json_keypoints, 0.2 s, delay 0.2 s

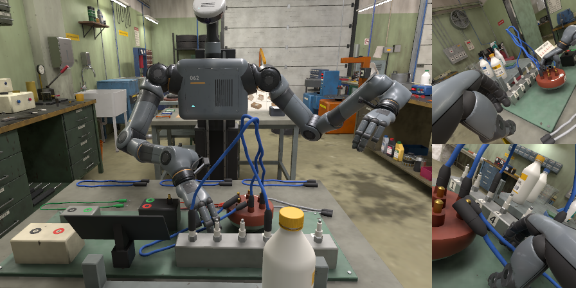R 609 33 44, 14 29 -95, 88 39 25, 52, tips 17 13 124, 27 81 125, 6 81 124, -13 41 66. L 422 471 221, 17 -39 -90, -82 45 -35, 24, tips 17 -27 124, 25 -67 124, 6 -67 124, -13 -40 67. Base. Camera 1281 106 473, -96 -8 -28, -8 100 -1
{"right": {"points": [592.1, -1.3, 158.1, 577.1, 19.1, 35.5, 640.4, 47.3, 53.3], "thumb": [16.7, 12.6, 123.6], "index": [26.6, 80.6, 124.8], "middle": [5.6, 80.7, 124.4], "ring": [-13.1, 40.5, 66.4]}, "left": {"points": [402.3, 517.6, 329.6, 404.3, 480.4, 213.4, 440.3, 460.7, 228.6], "thumb": [16.7, -26.6, 123.8], "index": [25.3, -66.9, 124.4], "middle": [5.6, -66.8, 124.3], "ring": [-13.1, -40.2, 67.0]}, "base": [0.0, 0.0, 0.000]}

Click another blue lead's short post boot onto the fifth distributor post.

{"right": {"points": [592.8, -2.1, 158.8, 578.2, 18.2, 36.1, 641.4, 46.4, 54.1], "thumb": [16.9, 13.1, 123.6], "index": [26.7, 80.1, 124.8], "middle": [5.6, 79.9, 124.4], "ring": [-13.3, 40.5, 65.7]}, "left": {"points": [401.9, 517.4, 329.8, 404.0, 480.2, 213.7, 439.9, 460.5, 228.8], "thumb": [16.8, -26.7, 124.0], "index": [25.2, -67.3, 124.4], "middle": [5.6, -67.0, 124.3], "ring": [-13.1, -40.2, 67.2]}}
